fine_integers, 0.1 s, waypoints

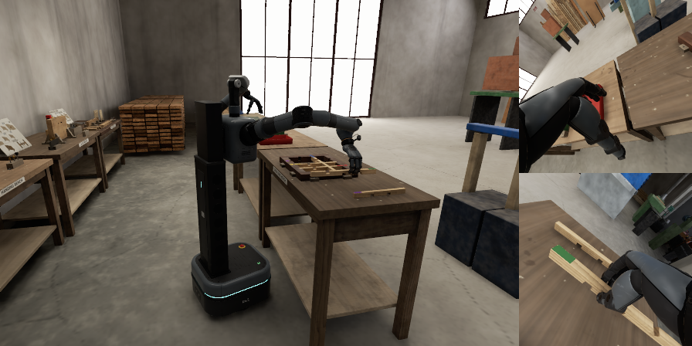R 475 -534 89, 0 0 -100, -30 -95 0, 13, tips 16 31 123, 25 61 125, 6 60 124, -14 59 121. L 426 430 303, 0 0 -100, -100 0 0, 96, tips 17 13 122, 29 -106 123, 6 -107 125, -18 -107 121. Base. Camera -716 -1587 542, 48 82 -30, 86 -51 0
47523,-53407,8858,-31014,4711,-28,1276,1650,3138,12277,2476,6090,12470,560,6040,12380,-1363,5881,12105,42625,43009,30260,-22210,22214,-3,9600,1687,1270,12194,2906,-10602,12347,560,-10694,12458,-1799,-10701,12100,0,0,0

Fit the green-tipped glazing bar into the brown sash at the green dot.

47204,-46782,9428,-29874,9456,100,49,1865,5060,11583,2376,4800,11983,560,5630,12189,-1360,5544,11984,42746,43057,30221,-22215,22214,-7,9600,1687,1270,12194,2906,-10602,12347,560,-10694,12458,-1799,-10701,12100,31,0,-6
